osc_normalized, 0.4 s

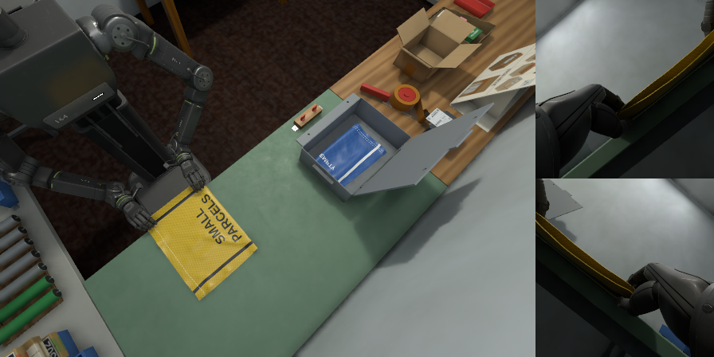R 408 -100 6, 84 15 -52, 51 9 85, 1, tips 14 37 102, 17 50 105, 3 51 104, -10 48 102, -23 50 92. L 409 100 6, 84 -15 -52, -51 9 -85, 1, tips 14 -37 102, 18 -49 105, 4 -51 105, -10 -48 102, -23 -49 92. Base. Camera 829 104 951, -26 23 -94, 67 75 -1

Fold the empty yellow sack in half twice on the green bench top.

[0.000, 0.002, 0.004, 0.002, -0.007, 0.000, 0.99, 0.001, 0.015, -0.003, 0.000, -0.012, -0.003, 0.000, -0.011, 0.000, 0.000, -0.015, -0.001, 0.000, -0.009, 0.000, 0.000, 0.000, 0.000, 0.000, 0.000, 0.000, 0.99, 0.000, -0.010, -0.004, -0.005, 0.011, -0.002, 0.000, 0.013, 0.000, 0.000, 0.013, 0.000, -0.001, 0.009, 0.000, 0.000, 0.000, 0.000]
